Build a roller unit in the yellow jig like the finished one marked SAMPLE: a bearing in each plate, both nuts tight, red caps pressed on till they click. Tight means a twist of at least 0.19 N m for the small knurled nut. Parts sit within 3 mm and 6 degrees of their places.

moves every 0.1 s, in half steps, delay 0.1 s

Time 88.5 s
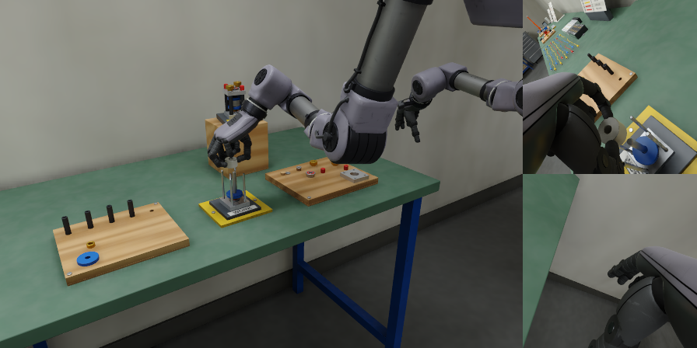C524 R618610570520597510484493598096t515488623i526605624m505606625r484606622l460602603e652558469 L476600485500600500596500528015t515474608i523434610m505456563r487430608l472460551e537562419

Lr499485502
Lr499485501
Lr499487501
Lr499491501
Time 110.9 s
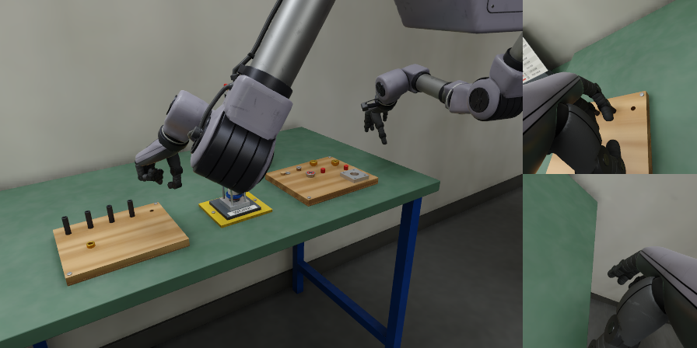C524 R591610568520598510484493598096t515488623i526605624m505606625r484606622l460602603e625558467 L436606461500600501589501454013t516474608i523435609m505457574r489460566l473462559e487550373

L412532445500464500500i500497501m500500501r500500501l500500501
L415534447500464500500m500500501
L414536444500462500500
L414538444499462502500
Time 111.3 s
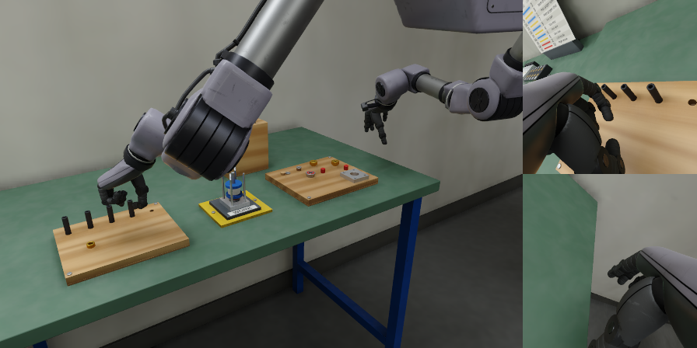C524 R591610567520598510484493598096t515488623i526605624m505606625r484606622l460602603e625558466 L417613449500600500598500479013t516473608i523434610m505457574r489460566l473462560e479545372

L417540447499464502500
L438538461500478500500
L455534472500488500500
L478522485
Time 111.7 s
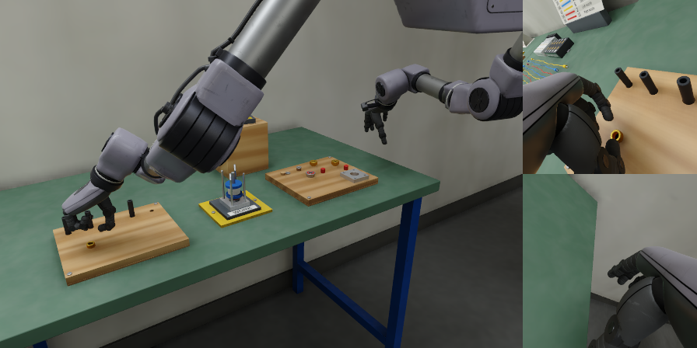C524 R591610568520597510484493598096t515488623i526605624m505606625r484606622l460602603e625558466 L401621439500600501600500501013t516473608i523434610m505456574r489460566l473462560e476545379

L495508496
hold
hold
L500502500
L500506500
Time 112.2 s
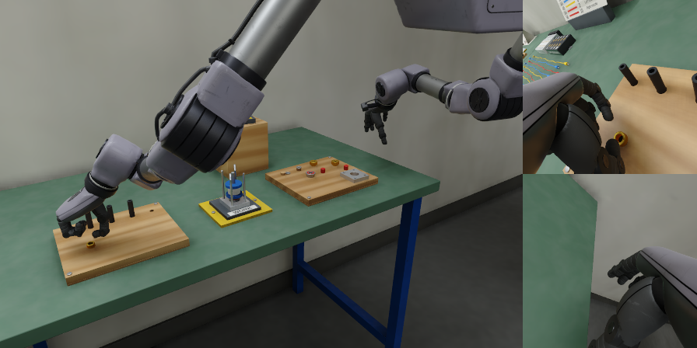C524 R591610567520597510484493598096t515488623i526605624m505606625r484606622l460602603e625558466 L399623438500600501600500502013t516473608i523434610m505456574r489460566l473462560e476546381

L503508499497500501500
L503510499
L503510499
L500510500
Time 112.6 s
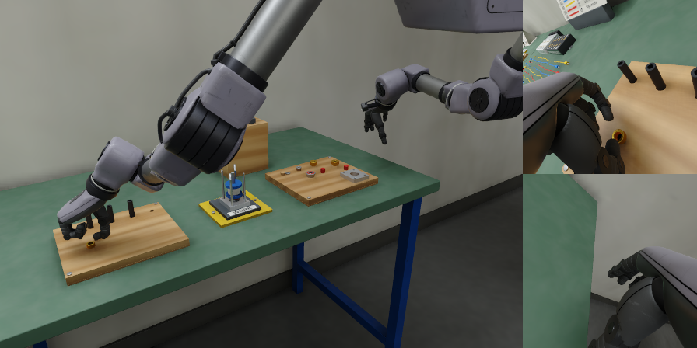C524 R591610567520597510484493598096t515488623i526605624m505606625r484606622l460602603e625558466 L399625438500600499600500502013t516473608i523434610m505456574r489460566l473462560e477547382

L498510499
L500510500
L500510500
L500512500
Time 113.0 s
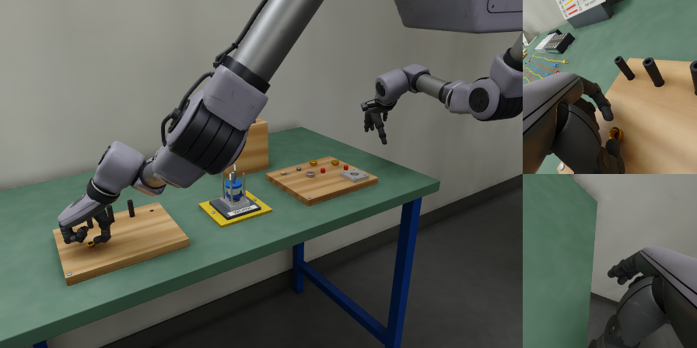C524 R591610568520597510484493598096t515488623i526605624m505606625r484606622l460602603e625558466 L399627438499600499600501502013t516473608i523434610m505456574r489460566l473462560e478548383

L500512500
L500510500
L500508500
L500500500
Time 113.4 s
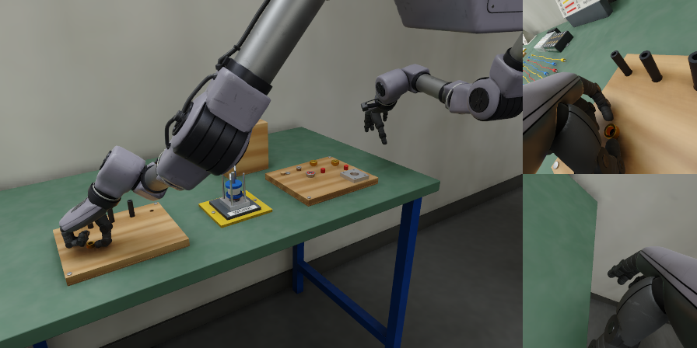C524 R591610567520597510484493598096t515488623i526605624m505606625r484606622l460602603e625558466 L399629437500600499600500502013t516473608i523434610m505456574r489460566l473462560e479549385

hold
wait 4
Lt500498500i500501500
Lt500494500i500504500
Li500505500
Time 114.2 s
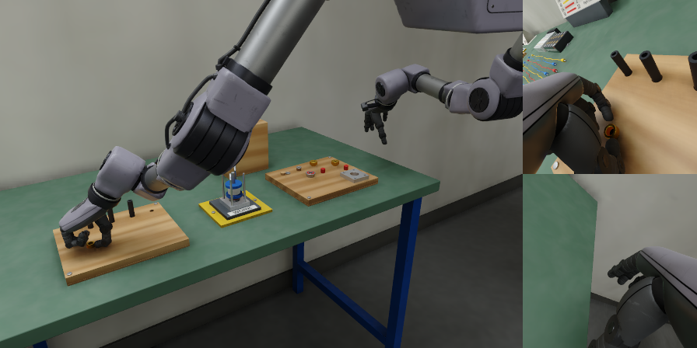C524 R591610567520597510484493598096t515488623i526605624m505606625r484606622l460602603e625558466 L399629437499600499600501502012t516472608i523435610m505456574r489460566l473462560e479549385

Li500505500
Lt500501500i500501500
Lt500501499i500502499r500500499l500500499
Lt501498498i500504498m500500497r500500497l500500498
Lt501495498i500505497l500500497
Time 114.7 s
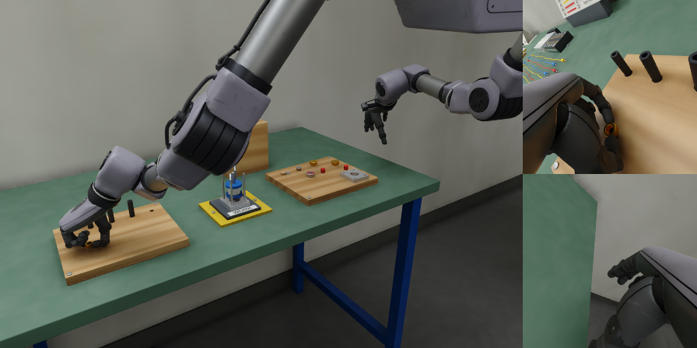C524 R591610567520597510484493598096t515488623i526605624m505606625r484606622l460602603e625558466 L399629437499600500600501502007t516469608i522439610m505456574r489460566l473462560e479549385

Lm500500497r500500497
L500492500t500494498i499506498m500500497r500500497l500500498
L500482500m500500497r500500497l500500498
L500474500t501494498m500500497r500500497l500500498
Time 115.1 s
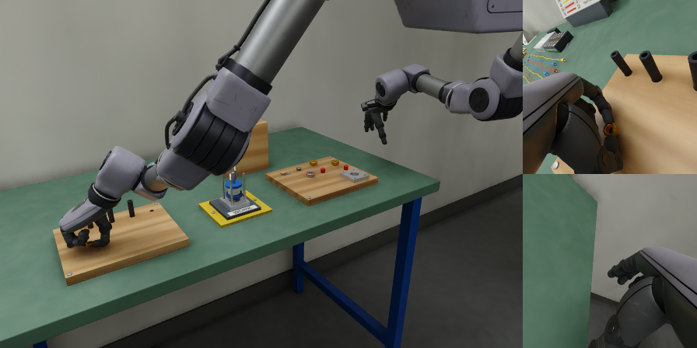C524 R591610568520597510484493598096t515488623i526605624m505606625r484606622l460602603e625558466 L399629438499600500600501502005t515468607i522440609m505456570r489460562l473462557e478549385

L500474500m500500497r500499497l500500498
L500484500t502494498m500500497l500499498
Lm500500497r500499498l500499498
hold
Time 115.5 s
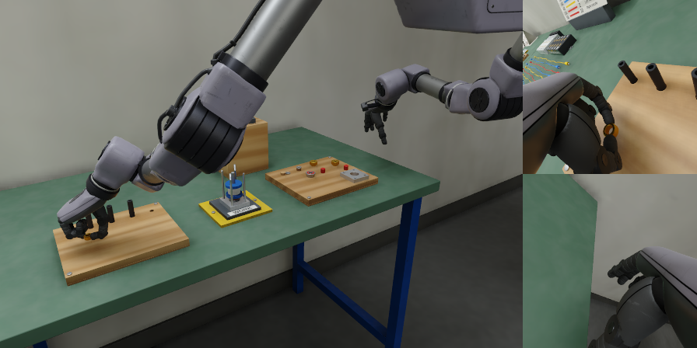C524 R591610567520598510484493598096t515488623i526605624m505606625r484606622l460602603e625558466 L399624438499600500600501502005t515468608i522440609m505456566r488459558l473462554e477546381

Lm500499498r500499498l500499498
L502498501
L516488508500504500500
L533474521500510500500
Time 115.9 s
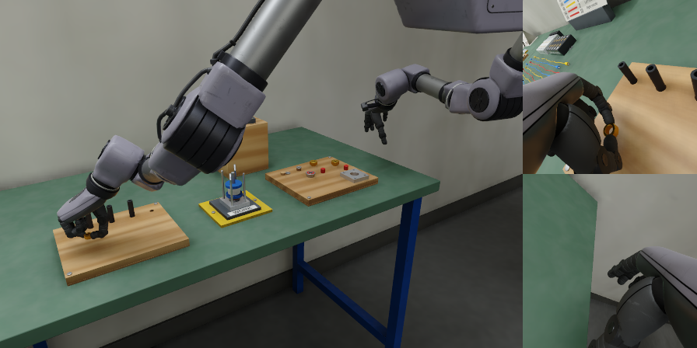C524 R591610568520597510484493598096t515488623i526605624m505606625r484606622l460602603e625558466 L400623438499600500600501502005t515468608i522440609m505455564r488458556l472461551e477546381

L553468535500520500500
L572466547501530498500
L585466553501536498500
L586470554500536500500
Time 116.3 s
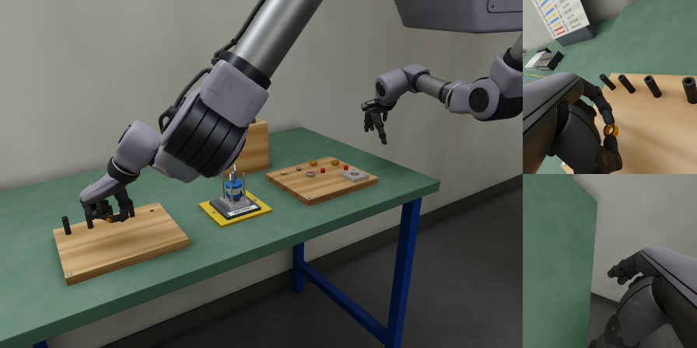C524 R591610567520597510484493598096t515488623i526605624m505606625r484606622l460602603e625558467 L412616446499600500599501484005t515468608i522440609m505455563r488458556l472461551e478545375

L588472557501536498500
L586474556501536498500
L586472556501538498500
L586474556501538498500
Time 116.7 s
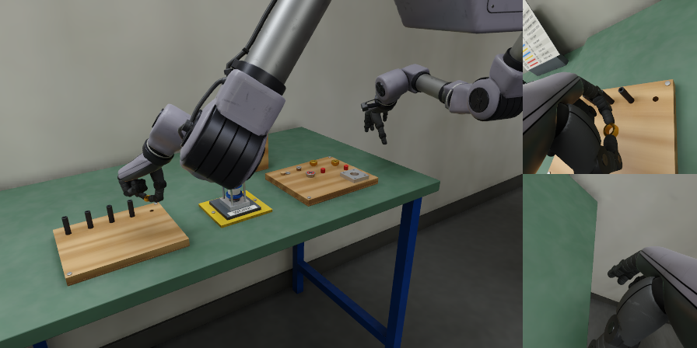C524 R591610567520597510484493598096t515488623i526605624m505606625r484606622l460602603e625558467 L431610458499600500591501459005t515468608i522440609m505455563r488458556l472461551e484548372

L588476557501536498500
L586478556501536498500
L586480554501536498500
L586480556501536498500
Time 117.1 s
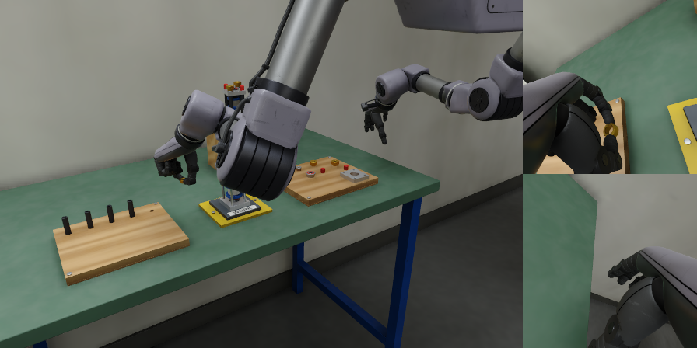C524 R591610567520597510484493598096t515488623i526605624m505606625r484606622l460602603e625558466 L450605470500600500576500435005t515468608i522440609m505455563r488458556l472461551e494555376

L586482556500536500500
L586486556500534500500
L576494548501526498500
L564500541499518497500
